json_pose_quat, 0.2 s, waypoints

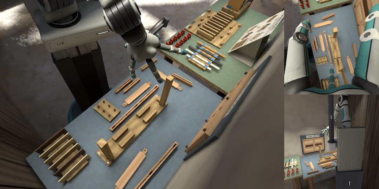R 422 239 481, -11 46 -88, 68 -61 -41, 158, tips 0 -90 147, 113 -37 129, 53 73 147, -53 73 147, -113 -37 129. Base. Camera 790 -5 934, -46 27 -85, 44 90 5
{"arm": {"position": [0.422, 0.239, 0.481], "rotation": [0.241, -0.898, -0.367, -0.036], "gripper": 0.158, "thumb": [0.000, -0.090, 0.147], "index": [0.113, -0.037, 0.129], "middle": [0.053, 0.073, 0.147], "ring": [-0.053, 0.073, 0.147], "little": [-0.113, -0.037, 0.129]}, "base": [0.000, 0.000, 0.000]}

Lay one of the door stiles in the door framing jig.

{"arm": {"position": [0.422, 0.238, 0.472], "rotation": [0.240, -0.897, -0.369, -0.037]}}
